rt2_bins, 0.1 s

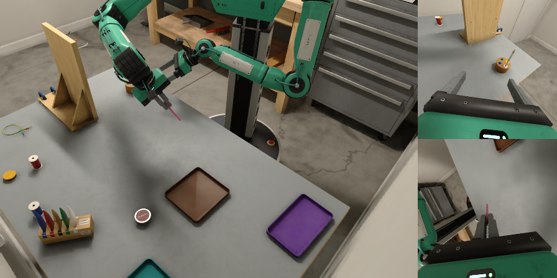R 573 -130 958, -35 32 -88, 73 -50 -47, 5. L 340 -260 900, 37 -76 -54, -90 -43 -1, 99. Base. Camera 1304 264 1618, -67 -22 -71, -34 94 3

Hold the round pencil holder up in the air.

0 128 128 128 128 128 128 255 120 116 125 129 129 122 25 128 128 128
